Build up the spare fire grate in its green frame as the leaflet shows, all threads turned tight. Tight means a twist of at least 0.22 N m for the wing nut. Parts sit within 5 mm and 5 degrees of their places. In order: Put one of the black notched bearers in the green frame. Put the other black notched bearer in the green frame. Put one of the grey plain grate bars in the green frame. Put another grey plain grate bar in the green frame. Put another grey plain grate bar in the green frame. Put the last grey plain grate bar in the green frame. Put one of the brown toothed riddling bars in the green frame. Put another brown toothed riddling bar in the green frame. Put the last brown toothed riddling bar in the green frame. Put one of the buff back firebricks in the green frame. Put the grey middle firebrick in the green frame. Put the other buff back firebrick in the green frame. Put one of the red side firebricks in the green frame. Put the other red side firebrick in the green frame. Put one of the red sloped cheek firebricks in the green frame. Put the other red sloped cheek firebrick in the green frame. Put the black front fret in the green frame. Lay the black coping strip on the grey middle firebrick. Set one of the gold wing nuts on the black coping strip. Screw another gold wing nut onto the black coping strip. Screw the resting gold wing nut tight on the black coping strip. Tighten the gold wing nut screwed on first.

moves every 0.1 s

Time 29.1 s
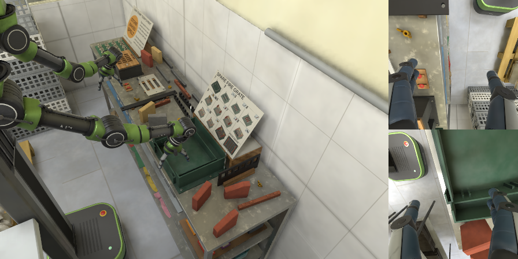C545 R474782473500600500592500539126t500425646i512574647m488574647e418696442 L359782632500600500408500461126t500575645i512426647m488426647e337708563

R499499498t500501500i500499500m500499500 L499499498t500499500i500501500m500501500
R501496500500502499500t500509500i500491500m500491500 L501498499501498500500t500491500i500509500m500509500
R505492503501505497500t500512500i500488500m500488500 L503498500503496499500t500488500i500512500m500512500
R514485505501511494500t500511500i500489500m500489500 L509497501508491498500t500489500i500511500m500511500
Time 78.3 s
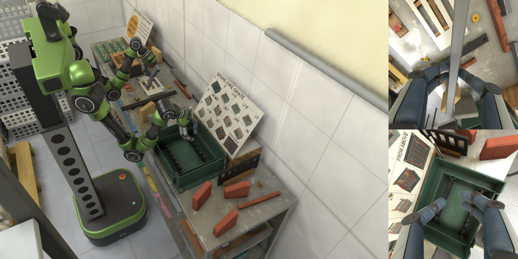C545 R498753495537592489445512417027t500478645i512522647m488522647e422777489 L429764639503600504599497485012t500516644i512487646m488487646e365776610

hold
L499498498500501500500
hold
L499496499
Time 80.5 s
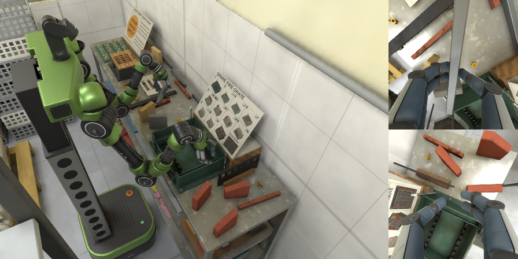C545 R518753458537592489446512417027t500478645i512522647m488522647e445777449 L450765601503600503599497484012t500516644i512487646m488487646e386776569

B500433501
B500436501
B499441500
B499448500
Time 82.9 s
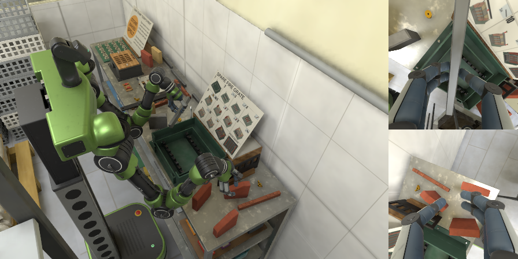C545 R542754417537592489446512417027t500478645i512522647m488522647e466777411 L479754541518598502591484461012t500517644i512487646m488487646e412775526

L520524432503529506500
L519529435503528507500
L518535438505528508500
L517542443505526510500
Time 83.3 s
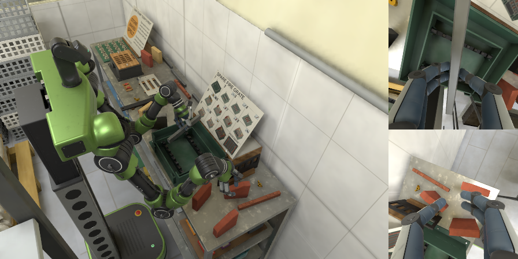C545 R542754417537592489446512417027t500478645i512522647m488522647e466777411 L487765515509600501571494429012t500517644i512488646m488487646e414776517

L515547449506525512500
L511548462505519511500
L507546475504513508500
L502536488502507504500
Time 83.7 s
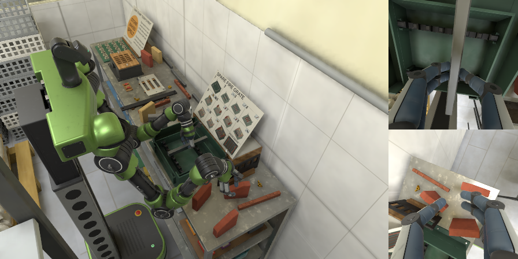C545 R542754417537592489446512417027t500478645i512522647m488522647e466777411 L492782501497600507551508414012t500517645i512488646m488488646e414776510

L499524496
L498510500
hold
L499498500
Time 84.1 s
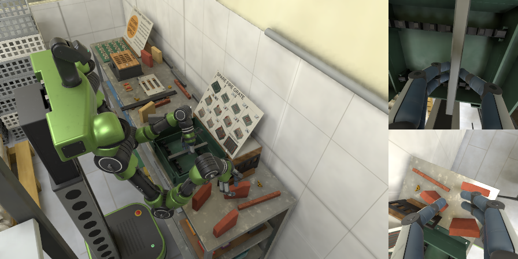C545 R542754417537592489446512417027t500478645i512522647m488522647e466777411 L492789500496600508548509413012t500517645i512488646m488488646e412777510

hold
hold
L496500503499500499500
L494503505497499499500
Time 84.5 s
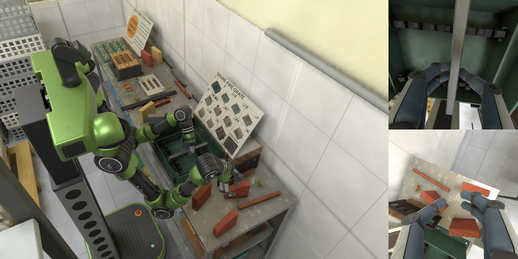C545 R542754417537592490446512417027t500478645i512522647m488522647e466777411 L492789500496600508548509413012t500517645i512488646m488488646e412777510

L494506505497499500500
L497507502497499501500
L500505501t500481492i500516492m500516493
L502504501500500500500
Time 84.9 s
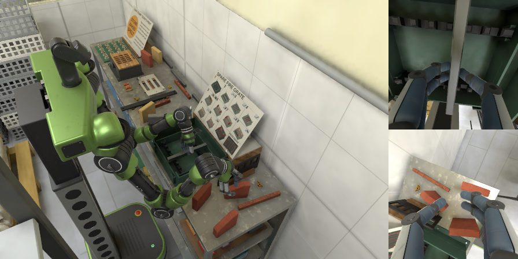C545 R542754417537592489446512417027t500478645i512522647m488522647e466777411 L491792501495600504549506413012t500517645i512488646m488488646e409778511

L501502501501500498500
L499503501502500497500
L498504501
L498505500501500498500
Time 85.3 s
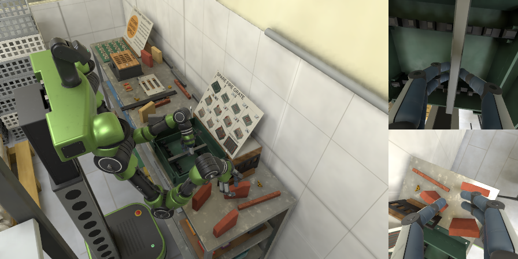C545 R542754417537592490446512417027t500478645i512522647m488522647e466777411 L491795501497600506549507413012t500517645i512488646m488488646e408779510

L499507500
L499508500
L499507501
L499504501
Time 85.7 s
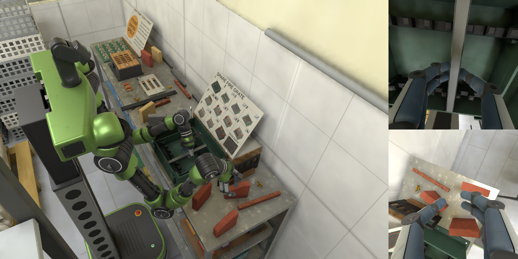C545 R542754417537592490446512417027t500478645i512522647m488522647e466777411 L491798501498600506550507413012t500517645i512488646m488488646e406780510

L499502501
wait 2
L499501500t500490496i500508497m500508497
Lt500500501i500501500m500501500
Lt500502500i500499500m500499500
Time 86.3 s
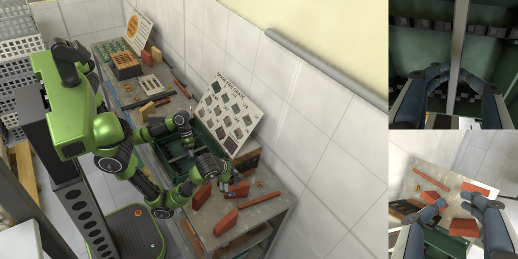C545 R542754417537592490446512417027t500478645i512522647m488522647e466777411 L491799501498600506549506413013t500518645i512487646m488487646e406780510

Lt500503500i500497500m500497500
Lt500503500i500497500m500497500
Lt500502500
L498499500i500496500m500496500
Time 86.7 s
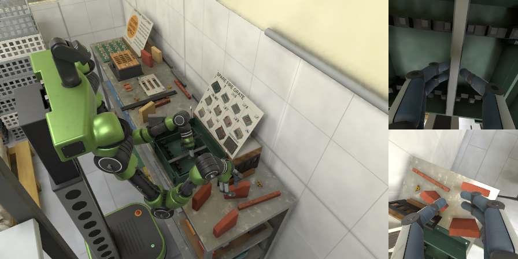C545 R542754417537592489446512417027t500478645i512522647m488522647e466777411 L491799501498600506549507413020t500521645i512484646m488484646e406780510

Lt500499500i500496500m500496500
Lt500500501
Lt500500501
Lt500501500i500499500m500499500
Li500499500m500499500
